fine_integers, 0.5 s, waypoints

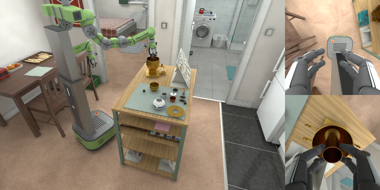R 634 -451 1094, 9 -4 -100, 44 90 0, 32, tips 19 -24 145, 18 24 145, -18 23 145, -18 -23 145. L 237 134 939, 0 0 -100, 0 -100 0, 40, tips 18 28 146, 18 -28 146, -18 -28 146, -18 28 146. Base. Camera -721 -1493 1794, 61 54 -58, 66 -76 -2
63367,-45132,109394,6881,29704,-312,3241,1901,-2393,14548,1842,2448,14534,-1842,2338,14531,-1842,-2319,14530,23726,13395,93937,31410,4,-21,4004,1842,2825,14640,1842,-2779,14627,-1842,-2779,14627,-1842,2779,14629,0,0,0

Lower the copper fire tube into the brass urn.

63385,-45171,108098,6881,29649,-353,1774,1801,-397,13749,1942,-436,13250,-1742,-356,13432,-1742,386,13429,23690,13409,93947,31403,5,-25,3990,1842,2802,14635,1842,-2750,14631,-1842,-2750,14631,-1842,2750,14632,2,1,-2
